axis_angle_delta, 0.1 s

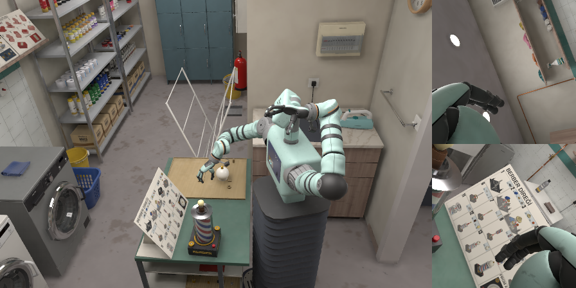R 381 -159 1148, 0 0 -100, 99 13 0, 41, tips 13 12 104, 20 65 106, 5 66 105. L 155 257 1711, 81 54 -21, -58 69 -44, 81, tips 13 10 103, 18 -89 104, 3 -90 105. Base. Camera 511 1226 2340, -11 -81 -57, -98 18 -6

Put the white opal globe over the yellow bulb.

right position: -1.7 -4.6 -2.0; rotation: -0.11 0.05 0.99 4.0; thumb: 0.0 0.0 0.0; middle: 0.0 0.0 0.0
left position: -0.1 -0.1 0.0; rotation: 0.85 0.04 0.53 0.1; thumb: 0.0 0.0 0.0; index: 0.0 0.0 0.0
base: 0.0 0.0 0.0
